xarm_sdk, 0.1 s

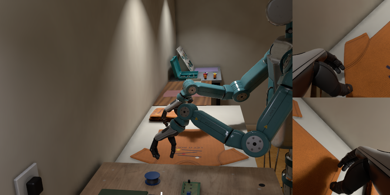R 608 -158 45, -1 0 -100, 99 11 -1, 42, tips 15 18 124, 21 75 126, 4 75 125. L 564 221 44, 0 0 -100, -99 -11 0, 42, tips 15 -18 125, 21 -75 126, 4 -76 126. Base. Camera 277 1377 609, 28 -93 -25, -96 -27 -7
right.set_servo_cartesian([607.7, -158.1, 45.3, -179.7, 0.2, 96.5])
right.set_gripper_position(375)
right.move_thumb(14.8, 18.1, 124.4)
right.move_index(21.1, 75.5, 125.6)
right.move_middle(4.2, 75.4, 125.0)
left.set_servo_cartesian([564.3, 220.7, 43.9, 179.9, -0.3, -83.5])
left.set_gripper_position(373)
left.move_thumb(15.0, -18.5, 124.6)
left.move_index(21.1, -75.4, 125.6)
left.move_middle(4.2, -75.9, 125.8)
base.move(0.0, 0.0, 0.0)

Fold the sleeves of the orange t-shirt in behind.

right.set_servo_cartesian([608.8, -156.5, 42.2, -180.2, 0.1, 96.7])
right.move_thumb(14.8, 18.2, 124.7)
right.move_index(21.0, 74.9, 125.7)
right.move_middle(4.2, 75.5, 124.9)
left.set_servo_cartesian([564.3, 220.7, 41.9, 180.1, -0.3, -83.5])
left.set_gripper_position(375)
left.move_thumb(14.9, -18.2, 124.7)
left.move_index(21.0, -75.6, 125.7)
left.move_middle(4.3, -75.8, 125.9)
base.move(0.0, 0.2, 0.0)
